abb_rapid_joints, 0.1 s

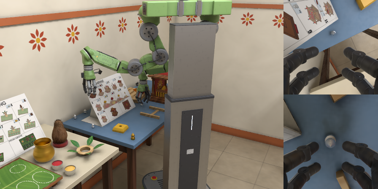R joints -42 16 38 21 154 89 -96, 442 127 44, 0 0 -100, 38 -93 0, 34, tips 19 -25 147, 18 25 147, -18 25 146, -18 -25 146. L joints 75 -25 77 61 61 -149 1, 181 564 256, 0 0 -100, -97 -24 0, 37, tips 19 27 147, 18 -26 147, -18 -26 147, -18 26 147. Torso joints 781. Base. Camera -1645 737 895, 90 -26 -34, -28 -96 0
T_ROB_R: MoveAbsJ [-41.8,15.9,37.6,20.7,154.0,88.5,-96.2], vmax, fine, tool0;
T_ROB_R: g_MoveTo 34.3;
T_ROB_R: Set_thumb [18.7,-24.9,146.5];
T_ROB_R: Set_index [18.4,25.4,146.9];
T_ROB_R: Set_middle [-18.4,25.2,146.4];
T_ROB_R: Set_ring [-18.4,-24.6,146.3];
T_ROB_L: MoveAbsJ [74.7,-25.3,77.5,61.2,61.3,-149.3,0.5], vmax, fine, tool0;
T_ROB_L: g_MoveTo 37.0;
T_ROB_L: Set_thumb [18.8,26.6,147.0];
T_ROB_L: Set_index [18.4,-26.4,146.9];
T_ROB_L: Set_middle [-18.4,-26.1,146.6];
T_ROB_L: Set_ring [-18.4,26.0,146.7];
Set_torso [780.8];
Set_base [0.0,0.0,0.0];

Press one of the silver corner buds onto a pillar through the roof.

T_ROB_R: MoveAbsJ [-41.7,19.6,32.9,17.3,156.3,82.6,-94.1], vmax, fine, tool0;
T_ROB_R: Set_middle [-18.4,25.3,146.3];
T_ROB_R: Set_ring [-18.4,-24.7,146.2];
T_ROB_L: MoveAbsJ [74.7,-25.3,77.3,61.3,61.2,-149.2,0.4], vmax, fine, tool0;
T_ROB_L: g_MoveTo 37.2;
T_ROB_L: Set_thumb [18.8,26.4,147.0];
T_ROB_L: Set_index [18.4,-26.7,146.8];
T_ROB_L: Set_middle [-18.4,-26.2,146.5];
T_ROB_L: Set_ring [-18.4,25.3,146.6];
Set_torso [781.8];
